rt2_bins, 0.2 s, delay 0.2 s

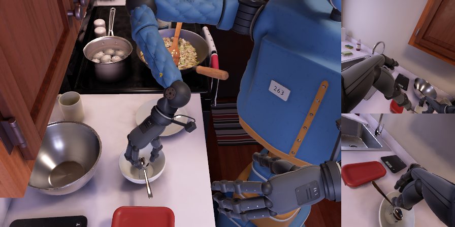R 505 -224 143, 6 5 -100, 94 -35 4, 24, tips 17 26 124, 25 67 125, 6 67 125, -13 40 66. L 529 76 406, 2 -87 -49, -100 2 -9, 96, tips 17 13 122, 29 -106 124, 6 -107 125, -18 -107 121. Camera 864 223 909, -51 -49 -71, -70 72 0

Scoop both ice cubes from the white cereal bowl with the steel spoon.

0 128 132 132 109 134 150 192 128 128 128 128 128 128 128 128 128 128 128 128 128 128 128 128 128 128 0 128 128 128 128 128 128 128 128 128 128 128 128
